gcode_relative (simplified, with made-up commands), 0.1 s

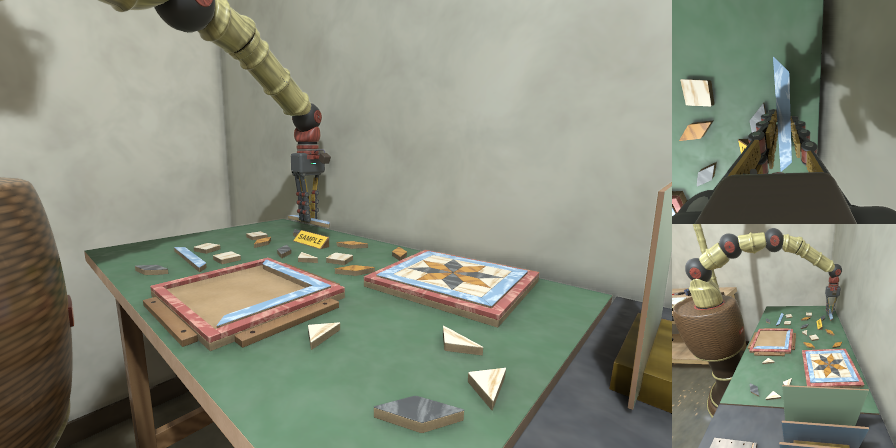R 796 263 876, 1 0 -100, 100 6 1, 21. Camera 206 -588 1059, 62 76 -20, 78 -63 0

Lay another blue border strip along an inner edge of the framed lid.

G91 G1 X-16.7 Y-12.0 Z6.9 A0.0 B0.0 C0.0 S16.8
